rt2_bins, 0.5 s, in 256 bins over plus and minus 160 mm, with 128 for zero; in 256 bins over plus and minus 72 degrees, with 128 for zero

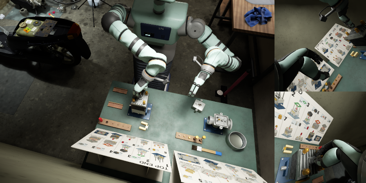R 568 10 220, -1 0 -100, 74 -67 -1, 3, tips 13 30 104, 20 45 104, 5 45 106. L 508 260 241, 41 -13 -90, -86 26 -43, 37, tips 12 -14 105, 17 -64 105, 4 -64 106. Base. Camera 933 94 969, -45 -12 -89, -24 97 -1

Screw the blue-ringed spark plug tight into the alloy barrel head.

0 128 129 128 128 128 99 215 128 119 130 129 135 129 128 137 129 128 128 128 128 128 128 138 128 128 128 128 128 128 128 128 128 128 128 128
